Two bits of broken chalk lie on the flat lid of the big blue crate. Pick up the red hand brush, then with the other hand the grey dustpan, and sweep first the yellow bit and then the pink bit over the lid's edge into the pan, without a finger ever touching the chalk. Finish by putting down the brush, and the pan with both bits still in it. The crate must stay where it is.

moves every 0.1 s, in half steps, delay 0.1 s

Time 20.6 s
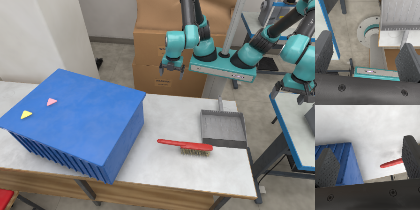C548 R519660444500600500596500471094 L638648390500600500404500530094

hold
R500502498500504500500
R501502496502508498500
R503508485502516498500
R504516470503526495500
R504524456503532495500
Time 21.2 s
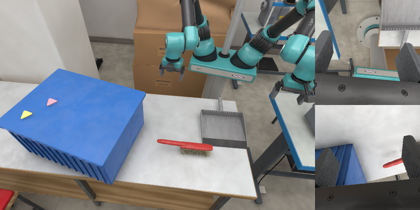C548 R519662442501600501593499462094 L638648390500600500404500530094

R504530446505534495500
R507534439505534493500
R506538435503534493500
R506538435503534495500
R507538431503534495500
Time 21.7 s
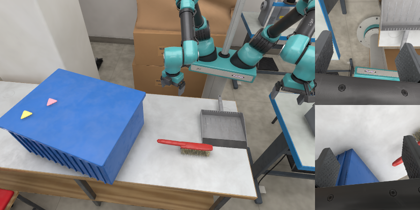C548 R521670426508600503576496435094 L638648390500600500404500530094

R507538431503534495500
R507538431503534495500
R506538429503534493500
R506540429503534493500
R506540429503534493500
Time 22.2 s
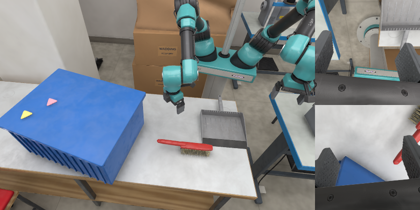C548 R522680407515599503551495414094 L638648390500600500404500530094

R506538429503534495500
R505538431503534495500
R507538433503534495500
R506536435503534493500
R506534437503534493500
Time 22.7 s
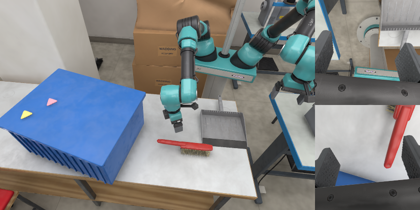C548 R524691388521598501520497402094 L638648390500600500404500530094

R506530443503534495500
R505526452503532495500
R503518467503526495500
R502510481502518498500
R501502494500510498500
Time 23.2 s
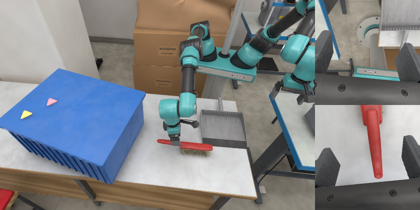C548 R525697375525597498492500400094 L638648390500600500404500530094

R500500498
hold
R502500500
R500500500500500500462
R500508498
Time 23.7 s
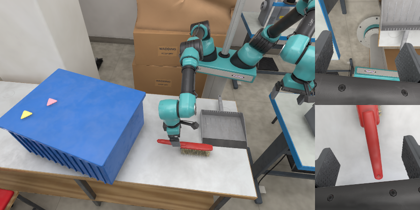C548 R525697375526597497489500401094 L638648390500600500404500530094

R499522496
R501542494
R502562491
R505568493
R505562495
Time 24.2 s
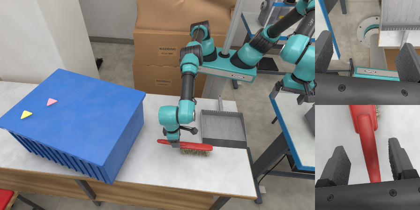C548 R526708373526597497489500401056 L638648390500600500404500530094

R503544497
R502528500
R502514500
hold
hold
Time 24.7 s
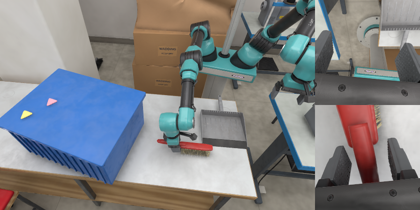C548 R526716373526597497489500401056 L638648390500600500404500530094

hold
hold
R500500500500500500460
R500500500500500500460
R500500500500500500460
R500500500500500500460
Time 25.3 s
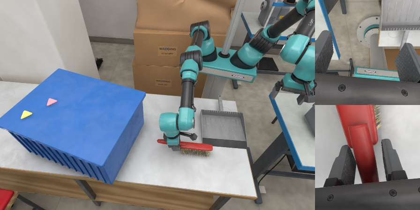C548 R526717372526597497489500401036 L638648390500600500404500530094

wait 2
R500496500 L498502502
R500482500 L492512510
R498464502 L482524520502498500500
R496440511500506500500 L470542538506496499500
R493422522500512498500 L460556550508494498500
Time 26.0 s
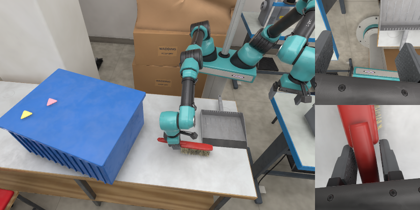C548 R526713373525597497489500401035 L637650392500600501404500529094

R488420538500518498500 L455560555508494498500
R485436553500524498500 L455560553508492498500
R481454570500528498500 L453562556510492498500
R478474583502532498500 L454566558510494500500
R475496590502534498500 L450566560510494500500
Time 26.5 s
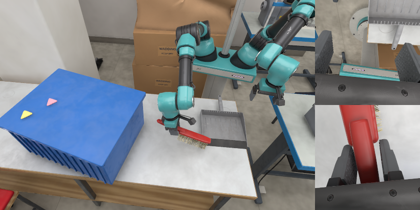C548 R523696384524597492470499405035 L625666406502600509403500523094

R477510589500534498500 L452566558510492498500
R477524589500532500500 L452564558510492498500
R479532587500530500500 L452566560510492500500
R480540582502530498500 L450566560508492500500
R478546577500528498500 L452566558508494498500
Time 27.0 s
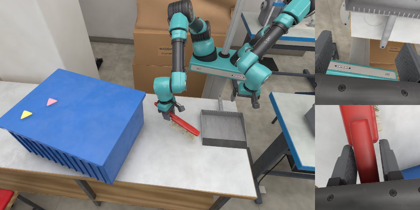C548 R517700408520597485442499419035 L612685423502598518401500516094

R482552568500524498500 L453564556510494498500
R486554556500518498500 L457560553510494498500
R491540535500510500500 L465546543506494501500
R495524515 L478530528
R499512504 L489514513
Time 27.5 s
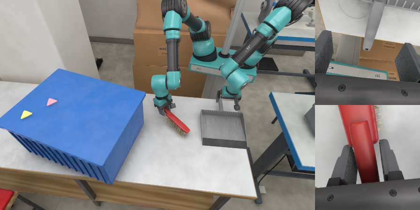C548 R512713425518596481427500432035 L600701437503597525400500510094

hold
L500500500
hold
R500500500500500500510 L500500500502500500462
R500500500500500500507
hold
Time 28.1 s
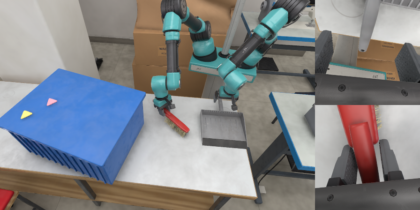C548 R512715425518597481427500432035 L598703439502597526400500509093

hold
hold
hold
hold
R495500505497500497500
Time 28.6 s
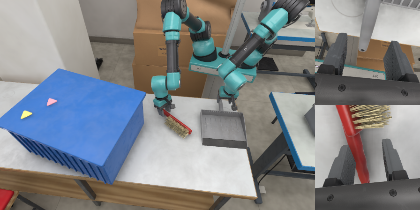C548 R512715425518597481427500432042 L598703439502597526400500509056

R489498513492500492500
R480496521484500485500
R475494526479500480500
R474494529476500477500
R474492529474500475500
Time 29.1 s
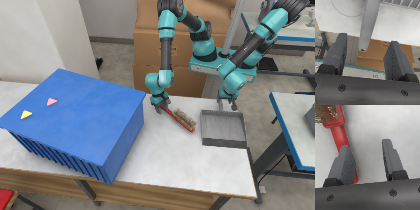C548 R508714429527592471427500432042 L598703439502597526400500509056

R477492524474500475500
R480494521473500473500
R484494518471500474500
R485494516471500474500
R489494513473498473500
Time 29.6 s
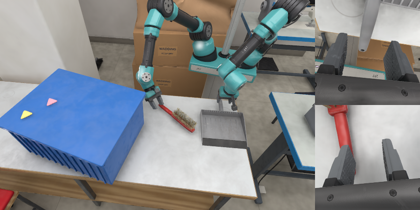C548 R503712435546573449426500432042 L598703439502597526400500509056

R490494510473498473500 L500502500
R492494508472500476500 L500512502
R495496507471500474500 L501528504
R497494505473500473500 L502550508
R497494505473500473500 L500570510
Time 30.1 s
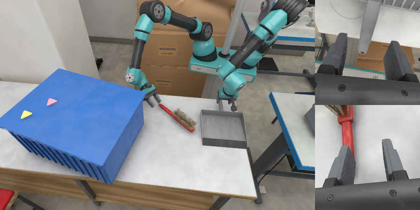C548 R500710438561544434427500432042 L598706439502597526400500510056

R500494502474500475500 L500572510
R500496500474500477500 L502560508
R500496500480500482500 L501540506
R500500502487500487500 L501524504
L500510502
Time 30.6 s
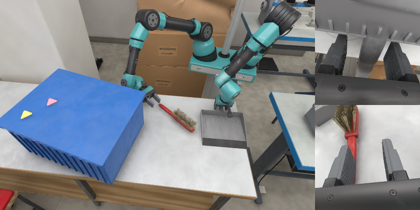C548 R500709438567517428427500432042 L598721442502596526400500509056

R500500500 L500502500
hold
hold
R506492501503500503510
R513484501508500508500
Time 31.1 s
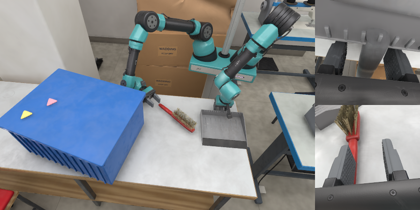C548 R500709439567511427427500432042 L598723442502597526400500509056

R517478502516500515500
R517476504523500519500
R518478506526498523500
R514482507526498525500
R512486506527498527500
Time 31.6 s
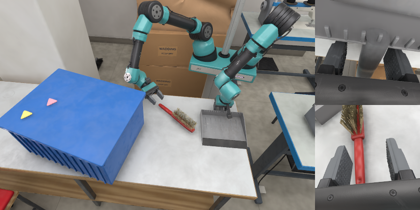C548 R504703440565532431427500432052 L598723442502597526400500509056

R512490506526500525500
R510494506526500525500
R508498506526498525500
R510500506526498525500
R508506506526500525500
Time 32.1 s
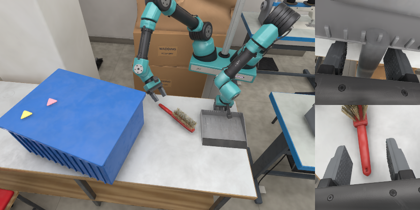C548 R507701441554561443428500431052 L598723442502597526400500509056

R508510506527500527500
R507518505527498527500
R509526504526498525500
R509536502526500525500
R510552500524500523500
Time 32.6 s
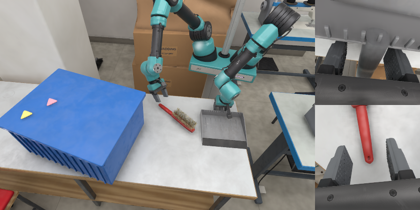C548 R509705443538584462428500430052 L598723442502597526400500509056

R512568499521500522500
R512570497513500513500
R509560496505500505500
R505544497
R504526499
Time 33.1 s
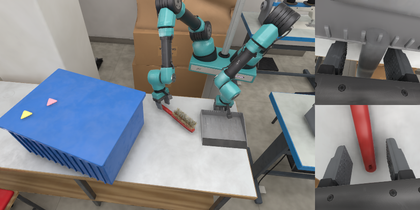C548 R511721442524594475428500430052 L598723442502597526400500509056

R502512500
hold
hold
hold
R500500502500500500460
R500500500500500500460
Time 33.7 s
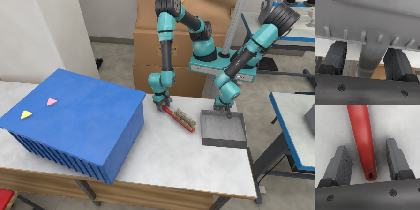C548 R512724442524594475428500430052 L598723442502597526400500509056

R500500500500500500460
R500500500500500500460
hold
hold
hold
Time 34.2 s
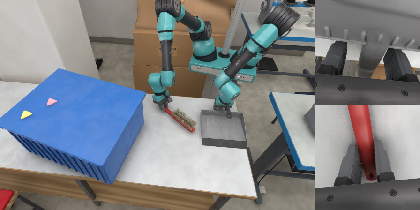C548 R512724442524594475428500430021 L598723442502597526400500509056

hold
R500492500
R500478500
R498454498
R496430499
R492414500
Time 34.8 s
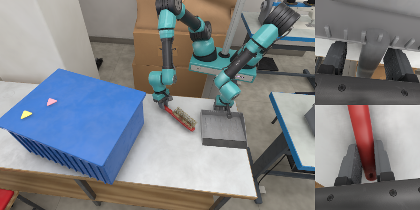C548 R512720442523594476428500430021 L598723442502596526400500509056

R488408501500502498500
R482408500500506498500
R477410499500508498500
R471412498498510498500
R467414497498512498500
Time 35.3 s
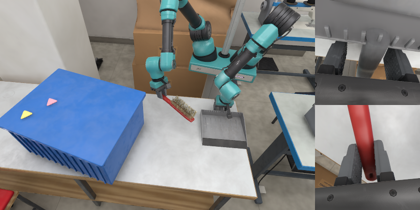C548 R507696442522594476426500433021 L598723442502596526400500509056

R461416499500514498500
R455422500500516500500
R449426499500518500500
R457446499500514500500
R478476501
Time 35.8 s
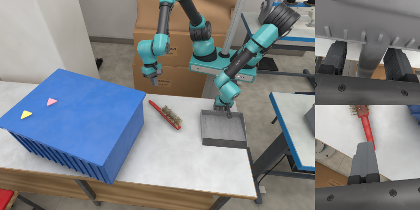C548 R496673442520594472417500444000 L598723442502597526400500509056

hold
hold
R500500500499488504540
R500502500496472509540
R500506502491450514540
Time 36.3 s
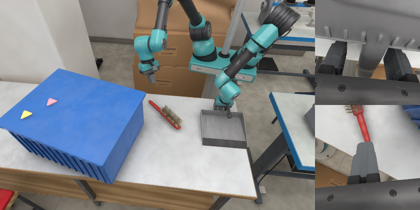C548 R494670442519594471418499443002 L598723442502597526400500509056

R501512504488434519540
R501516504487426523532
R501518504487420523500
R499520506487418523500
R499522506487418523500
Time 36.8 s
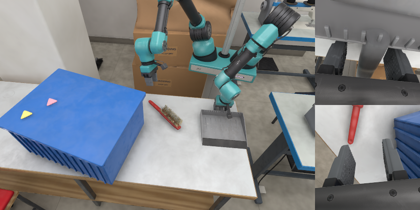C548 R494673443519594473466480408047 L598723442502597526400500509056

R501524506487418523500
R501526504487418523500
R501526506487418523500
R501528506489418523500
R501530506488420521500
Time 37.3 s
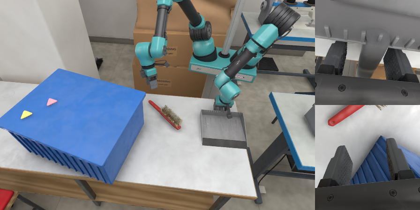C548 R494680445518595475545469416052 L598723442502597526400500509056

R501532506488418521500
R502532508488418521500
R502534508488418519500
R499538506486416520500
R499542506488416519500
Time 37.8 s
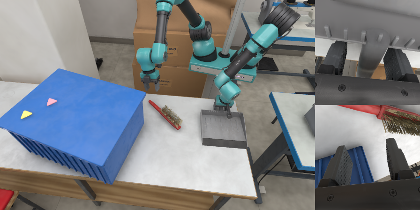C548 R494689446517596478594477475052 L598723442502597526400500509056

R502546508488418519500
R504552507488420519500
R504560507487424517500
R504570507491434514500
R503580505494460510500
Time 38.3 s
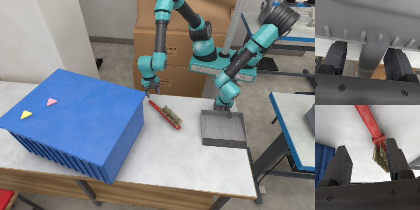C548 R495702448517596479587495549052 L598723442502597526400500509056

R507580503
R506572501
R504558501
R502540500
R502522498
